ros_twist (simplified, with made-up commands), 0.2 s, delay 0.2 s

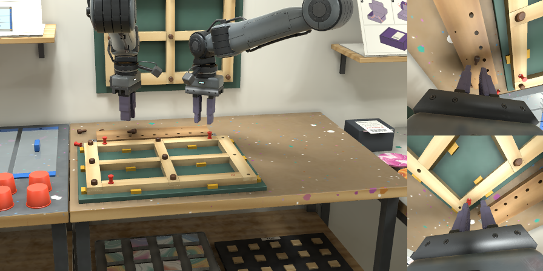R 260 -12 87, 0 0 -100, 50 87 0, 26. L 368 189 73, -1 0 -100, -87 49 0, 22. Base. Camera -1323 326 608, 92 -20 -33, -20 -98 2

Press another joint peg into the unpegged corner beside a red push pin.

right_twist: {linear: {x: 0.000, y: 0.000, z: 0.000}, angular: {x: 0.00, y: 0.00, z: 0.00}}
right_gripper: {position: 0.026}
left_twist: {linear: {x: -0.001, y: 0.002, z: -0.020}, angular: {x: 0.00, y: 0.00, z: -0.03}}
left_gripper: {position: 0.022}
cmd_vel: {linear: {x: 0.000, y: 0.000}, angular: {z: 0.00}}
